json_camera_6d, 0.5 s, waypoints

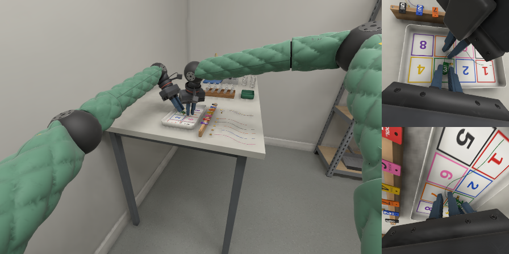R -4 -72 831, -9 73 68, -94 16 -30, 13. L -51 -92 851, 52 84 14, -47 42 -78, 14. Camera 344, 0 -88 -47
{"right": {"position": [-0.004, -0.072, 0.831], "rotation": [0.330, 0.668, -0.667, -0.939, 0.163, -0.302], "gripper": 0.013}, "left": {"position": [-0.051, -0.092, 0.851], "rotation": [0.715, -0.340, -0.611, -0.467, 0.418, -0.779], "gripper": 0.014}}

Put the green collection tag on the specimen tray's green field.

{"right": {"position": [-0.004, -0.072, 0.831], "rotation": [0.330, 0.666, -0.669, -0.939, 0.162, -0.303], "gripper": 0.006}, "left": {"position": [-0.051, -0.092, 0.852], "rotation": [0.715, -0.340, -0.611, -0.467, 0.418, -0.779], "gripper": 0.010}}
